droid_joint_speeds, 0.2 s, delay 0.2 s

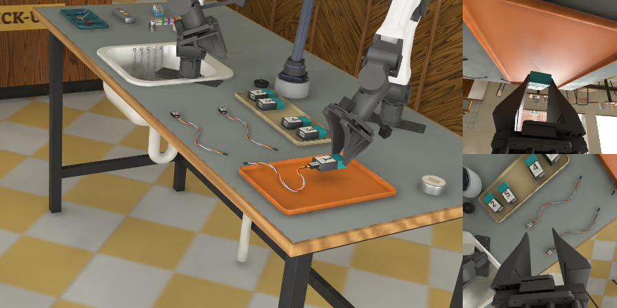R joints 15 6 92 83 66 85, 311 -118 184, -12 40 -91, 94 33 2, 45. L joints 2 16 106 26 70 -34, 486 247 53, 47 -37 -80, 66 75 4, 38. Camera 2092 467 783, -87 -26 -43, -33 94 10

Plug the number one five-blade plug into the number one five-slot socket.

[0.00, 0.00, 0.00, 0.00, 0.00, 0.00, 0.40, -0.05, 0.00, 0.21, -0.23, -0.08, -0.04, 0.63]
